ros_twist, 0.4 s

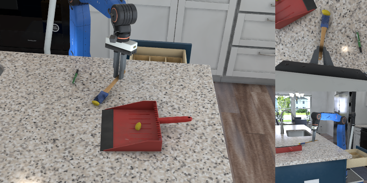R 536 -553 972, -5 -10 -99, -88 48 -1, 16. Camera 660 -1980 1849, -2 83 -56, 100 6 5

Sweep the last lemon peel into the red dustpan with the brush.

twist: {linear: {x: -0.057, y: 0.004, z: 0.000}, angular: {x: -0.01, y: 0.00, z: 0.31}}
gripper: {position: 0.000}
